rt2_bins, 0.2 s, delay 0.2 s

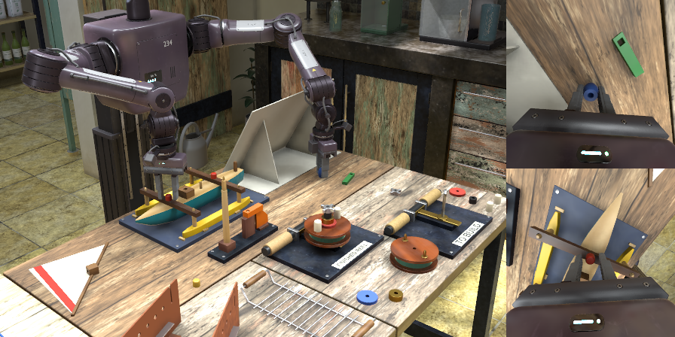R 391 -223 898, 0 0 -100, -86 -51 0, 31. L 538 304 817, 0 0 -100, 87 -49 0, 26. Base. Camera 1602 -1200 1677, -61 67 -42, 75 66 -3

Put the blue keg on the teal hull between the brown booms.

0 128 129 139 128 128 132 161 128 128 128 128 128 128 255 128 128 128
